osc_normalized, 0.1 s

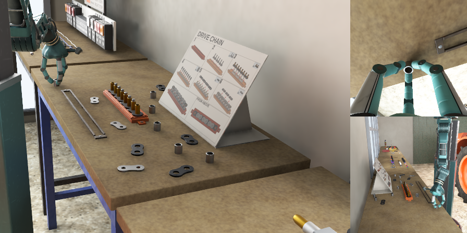R 562 99 25, 0 0 -100, -96 27 0, 19, tips 0 -17 153, 15 9 153, -17 10 153. Base. Camera -1065 -699 551, 92 18 -35, 20 -98 4

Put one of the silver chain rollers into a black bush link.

[0.000, 0.000, 0.000, 0.000, 0.000, 0.000, 0.96, 0.000, 0.028, -0.019, -0.039, -0.020, -0.019, 0.027, -0.014, -0.020, 0.000, 0.000, 0.000]
